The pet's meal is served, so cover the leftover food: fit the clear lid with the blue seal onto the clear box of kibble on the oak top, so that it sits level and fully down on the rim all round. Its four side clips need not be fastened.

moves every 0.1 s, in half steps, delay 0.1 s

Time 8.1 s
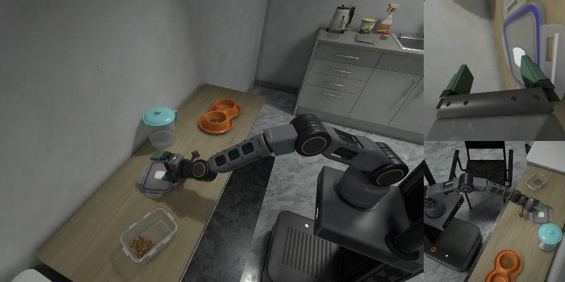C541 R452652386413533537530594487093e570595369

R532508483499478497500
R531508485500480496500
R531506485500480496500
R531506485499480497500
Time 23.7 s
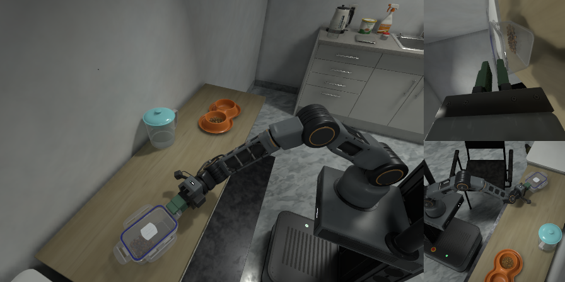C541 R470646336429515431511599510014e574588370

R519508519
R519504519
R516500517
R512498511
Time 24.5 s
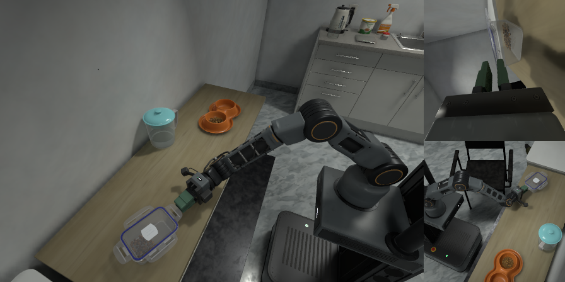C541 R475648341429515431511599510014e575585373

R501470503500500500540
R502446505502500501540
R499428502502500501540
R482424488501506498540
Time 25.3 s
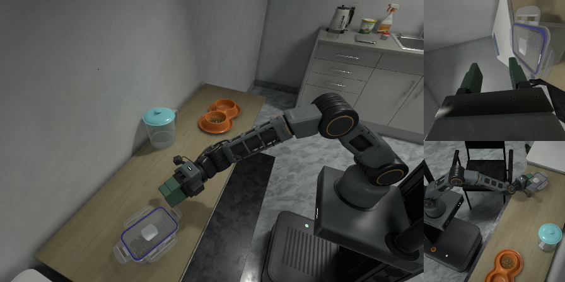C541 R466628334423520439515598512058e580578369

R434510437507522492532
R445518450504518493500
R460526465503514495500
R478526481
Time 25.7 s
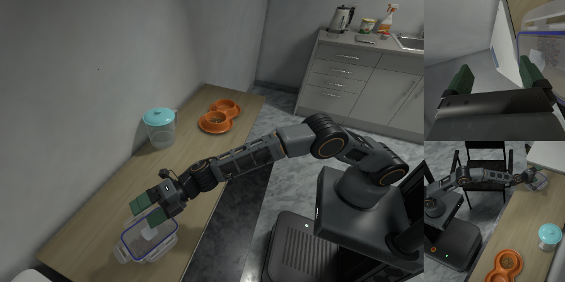C541 R453631322417527451523596514093e574588360

R494518494
R500510500
R500504500
hold
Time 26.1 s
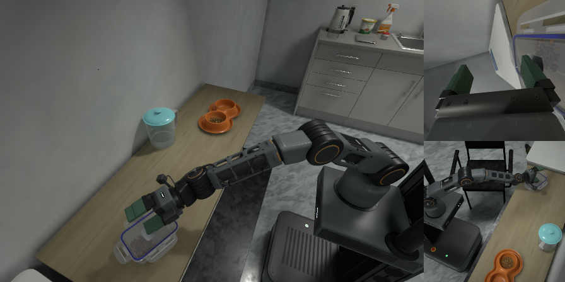C541 R451635320416528453524596514094e572593358

hold
hold
R500508500
R500516500
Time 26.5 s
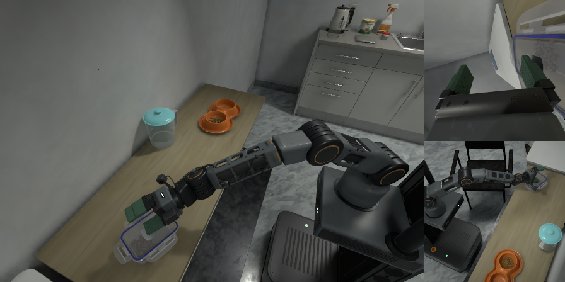C541 R451635320416527453524596514094e572593358

R500518500
R500514500
R500512500
R500514500
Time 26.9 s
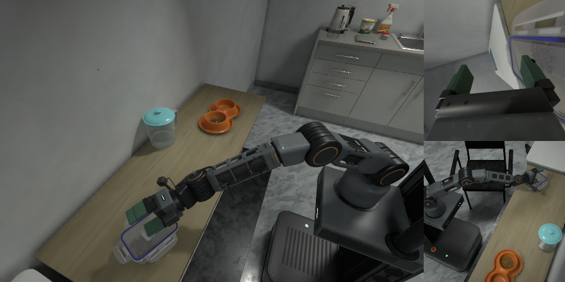C541 R451637320416527453523596513093e571594358

R500514500
hold
R500514500
R500516500
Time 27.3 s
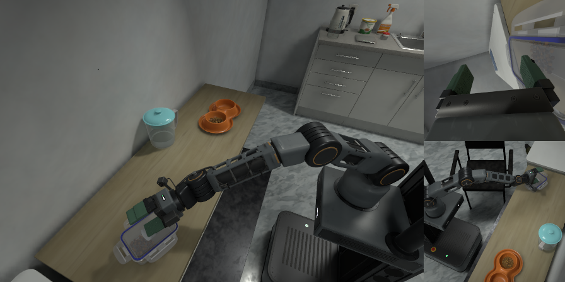C541 R451637320416526453523596513093e571594358

hold
hold
hold
R500506500
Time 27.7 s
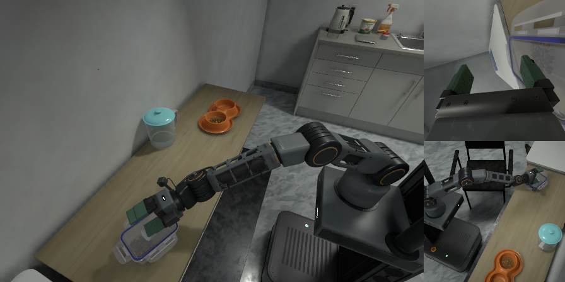C541 R451637320416526453523596513093e571595358

R500494500
R504474502
R511452508
R534446521
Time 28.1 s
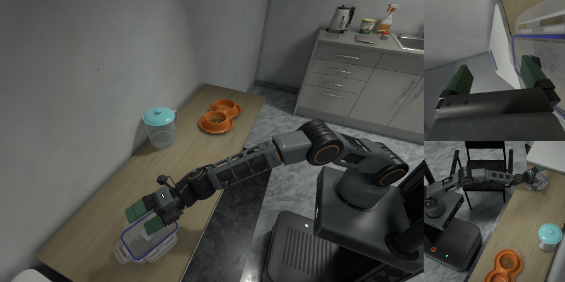C541 R451634320416527453524596514094e572593358

R555454532
R566462538
R564470537
R549480527
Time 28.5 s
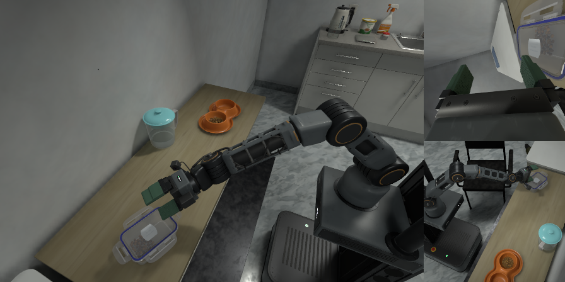C541 R463624327416527453524596513094e581578362

R532488517
R513496509
hold
R500500500
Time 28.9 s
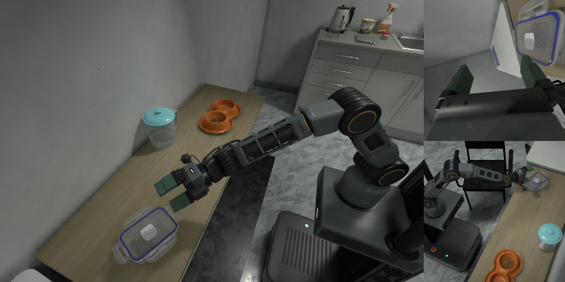C541 R469622331416527453524596513094e587571364

hold
hold
hold
hold
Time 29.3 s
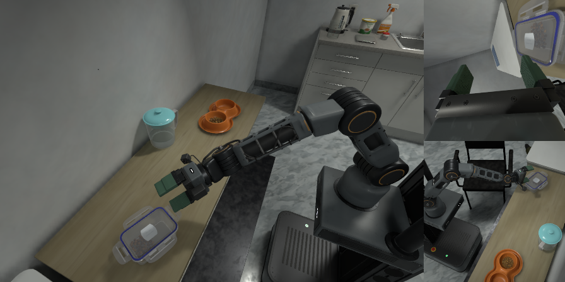C541 R469622330416527453524596514094e587571364

hold
hold
hold
hold
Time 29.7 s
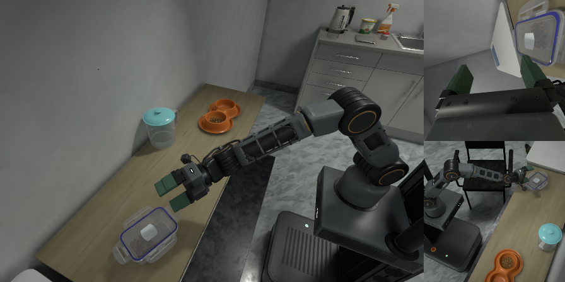C541 R469622330416527453524596514094e587571364

hold
hold
hold
hold
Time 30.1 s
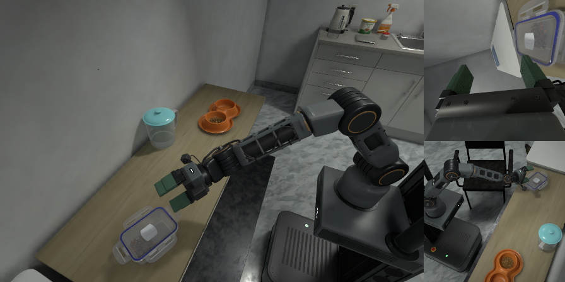C541 R469622330416527453524596514094e587571364

hold
hold
hold
hold
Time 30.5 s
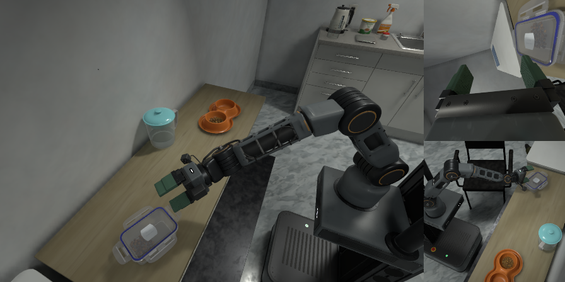C541 R469622330416527453524596514094e587571364

done
